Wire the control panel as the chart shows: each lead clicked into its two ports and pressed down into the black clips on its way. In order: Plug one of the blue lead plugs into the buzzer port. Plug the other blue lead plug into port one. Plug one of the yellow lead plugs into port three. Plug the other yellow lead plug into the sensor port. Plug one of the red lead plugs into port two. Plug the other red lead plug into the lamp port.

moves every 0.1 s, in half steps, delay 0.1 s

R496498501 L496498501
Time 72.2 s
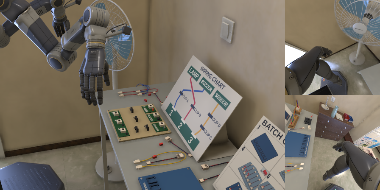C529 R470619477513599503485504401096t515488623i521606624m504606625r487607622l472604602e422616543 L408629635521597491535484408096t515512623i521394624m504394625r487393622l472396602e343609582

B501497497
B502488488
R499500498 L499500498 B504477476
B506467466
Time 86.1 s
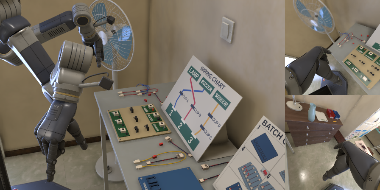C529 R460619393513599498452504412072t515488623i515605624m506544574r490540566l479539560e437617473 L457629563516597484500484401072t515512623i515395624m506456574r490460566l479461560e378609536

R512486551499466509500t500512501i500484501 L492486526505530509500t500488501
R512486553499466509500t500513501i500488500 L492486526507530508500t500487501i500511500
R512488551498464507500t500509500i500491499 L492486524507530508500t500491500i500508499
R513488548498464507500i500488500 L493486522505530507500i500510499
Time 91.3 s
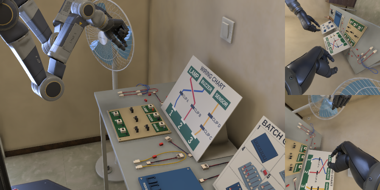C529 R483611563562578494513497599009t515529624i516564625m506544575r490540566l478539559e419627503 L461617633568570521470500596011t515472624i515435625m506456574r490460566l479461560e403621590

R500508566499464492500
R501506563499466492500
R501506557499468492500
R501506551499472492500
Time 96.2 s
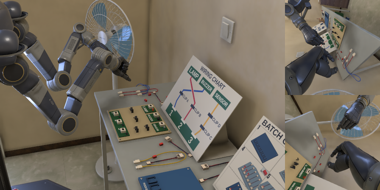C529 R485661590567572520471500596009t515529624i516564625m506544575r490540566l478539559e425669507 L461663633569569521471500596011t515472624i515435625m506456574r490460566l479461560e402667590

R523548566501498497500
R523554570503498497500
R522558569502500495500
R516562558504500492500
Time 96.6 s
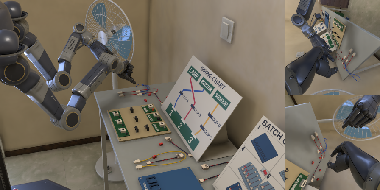C529 R491674607568570520471500596009t515529624i516564625m506544575r490540566l478539559e428666513 L461663633569569521471500596011t515472624i515435625m506456574r490460566l479461560e402667590

R510562545505500490500
R502562529504500488500
R498558518504498488500
R497550510503498490500
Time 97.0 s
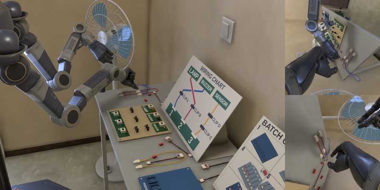C529 R492687615573564522471500596009t515529624i516564625m506544575r490540566l478539559e426667514 L461663633569569521471500596011t515472624i515435625m506456574r490460566l479461560e402667590

R496540508504500492500
R497522503
R497506499
hold
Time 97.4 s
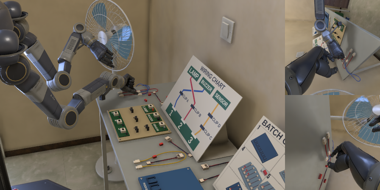C529 R492693616575562523471500596009t515529624i516564625m506544575r490540566l478539559e424668514 L461663633569569521471500596011t515472624i515435625m506456574r490460566l479461560e402667590

hold
R499508498
R499518498
R499522496
R499520498
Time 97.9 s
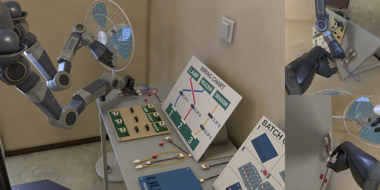C529 R492695616575562523471500596009t515529624i516564625m506544575r490540566l478539559e424668513 L461663633569569521471500596011t515472624i515435625m506456574r490460566l479461560e402667590

R501516504
R503508509
R508504512
R515502512
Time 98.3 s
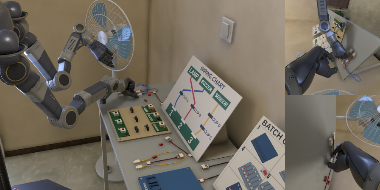C529 R493698617575561523471500596009t515529624i516564625m506544575r490540566l478539559e425667515 L461663633569569521471500596011t515472624i515435625m506456574r490460566l479461560e402667590

R518500509
R519502506i499500501
R518502504
R516502503t501500500
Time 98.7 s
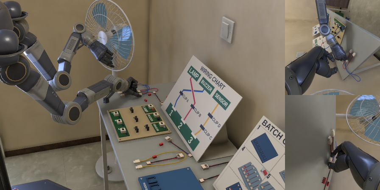C529 R497699620575561523471500596009t514530624i515564625m506544575r490540566l478539559e428664518 L461663633569569521471500596011t515472624i515435625m506456574r490460566l479461560e402667590

R511502500
Ri500501500
hold
hold
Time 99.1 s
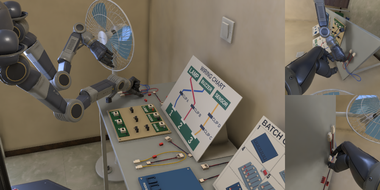C529 R499698620575561523471500596009t515530624i515564626m506544575r490540566l478539559e429663518 L461663633569569521471500596011t515472624i515435625m506456574r490460566l479461560e402667590

Rt501505500i501494500
hold
Ri501493499
Rt500504500i501492499
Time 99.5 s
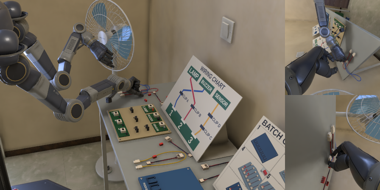C529 R499698620575561524471499596005t515533624i515561626m506544575r490540566l478539559e429663518 L461663633569569521471500596011t515472624i515435625m506456574r490460566l479461560e402667590

Rt500503499i501493498m500500499
Rt501507498i502490497m500500497r500500498l501500499
Rt501511496i502486495r500500497l501500497
Rm500500497
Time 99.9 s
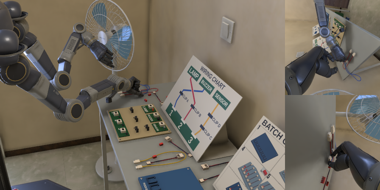C529 R499698620575561524471499596003t515534624i516559626m506544572r490540564l479539558e429663518 L461663633569569521471500596011t515472624i515435625m506456574r490460566l479461560e402667590

Rt501512496m500500497r500500497
Rt501511497m500500497r500500497l501501498
Rm500500497l501501498
Rm500500497r500500497l500501498
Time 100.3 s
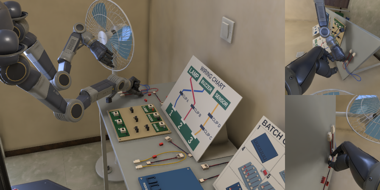C529 R499698620575561524471499596003t515534624i516559626m507544569r490540561l479540555e429663518 L461663633569569521471500596011t515472624i515435625m506456574r490460566l479461560e402667590

hold
R499496496498500501500t502513496i503484495m500500497r500501497l500500498 L501500497t500495500i500504500
R498480494i503484494m500500497 L503502497e495504504
R503460490498500501500t501512496i502486495r500501498l500501498 L509506495i500504500e489508504
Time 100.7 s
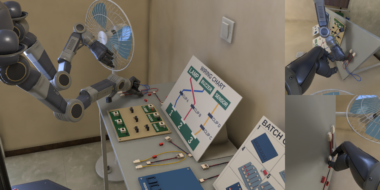C529 R499697620575562523471500596003t515534624i516558626m507544566r491541558l479540553e430663518 L461663633569569521471500596006t515468624i515438625m506457574r490460566l479461560e402668590

R512446481499500503500t500508498i501491497m500500497r499501498l500501498 L513512493t499496500i500505500e486508503
R520440474499500503500t501506498i501493498m500500499r499501499l500501499 L517516494t499496500e487506500
R524440471499500503500t501507498r499501500 L519518493t500496500i501504500
R525442468499500504500m500500501r500501501l500500501 L525522491t500498499i500503499
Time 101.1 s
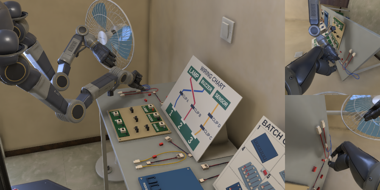C529 R503685615574563523470501596004t515533624i516558626m507545564r490542557l478541552e432662516 L465667632569569521471500596000t515464624i516442625m506457574r490460566l479461560e399669590

R527446463499500509500 L532530489501500496500t501493498i501508498m500500498r500500498l500500498
R527454461496500512500 L540536488502500493500t500499500i500502500m500500501r500499500l501500500
R525462462496500512500 L544542487504500492500t501495499i501505499m500500499r500500499l500500499
R520474467496500512500 L543546485504500492500t501491497i502509497m500500497r500500497l501500497
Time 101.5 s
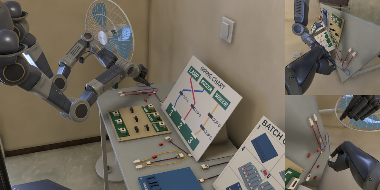C529 R509676607569569521470500595004t515533624i516559626m507545564r490542558l478541552e437659515 L474675629571567521471500596000t515461624i516447625m506457574r490460565l479461559e396670588

R514480474 L539550484504500492500t500502501i500498501m500500501r500500501l500500501
R507488483499500504500 L534550482502500493500i499496501m500500502
R503494490 L528548482500500494500r500500502l500500502
R501496496 L523542486501500496500r500500501
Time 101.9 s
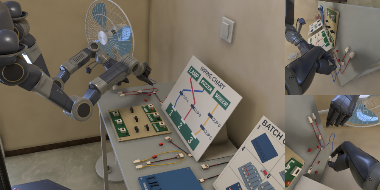C529 R511673603566572521470500595004t515533624i516559626m507545564r490542558l478541552e440658514 L482686626574563522471500596000t515462624i516445625m506457574r490460566l479461560e393672586

L517538488501500497500e497502491
L511524490501500497500
L504510494
R497496499
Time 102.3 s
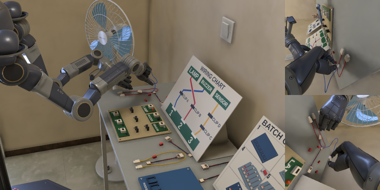C529 R511673603566572520470500595004t515533624i516559626m507545564r490542558l478541552e440658514 L485692624575562522471500596000t515463625i516444625m506456575r490460566l479461559e392673585

hold
hold
hold
hold
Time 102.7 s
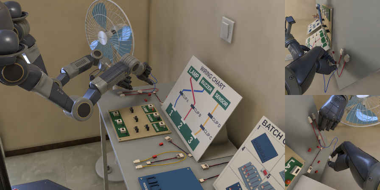C529 R511673603566572520470500595004t515533624i516559626m507545564r490542558l478541552e440658514 L485692624575562522471500596000t515463625i516444625m506456575r490460566l479461559e392673585

hold
hold
hold
hold
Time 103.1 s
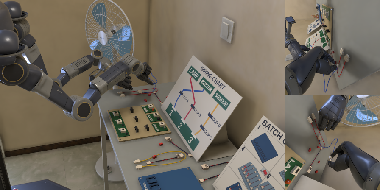C529 R511673603566572520470500595004t515533624i516559626m507545564r490542558l478541552e440658514 L485692624575562522471500596000t515463625i516444625m506456575r490460566l479461559e392673585

hold
hold
hold
L516496498500506500500
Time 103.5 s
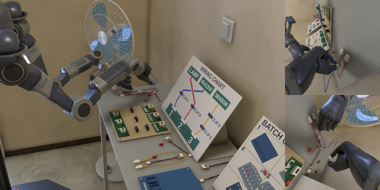C529 R511673603566572520470500595004t515533624i516559626m507545564r490542558l478541552e440658514 L485692624575562522471500596000t515463625i516444625m506456575r490460566l479461559e392673585

L533496497502512499500
R499500498 L543498495502516499500
L545500497500516500500
L542500498500516500500
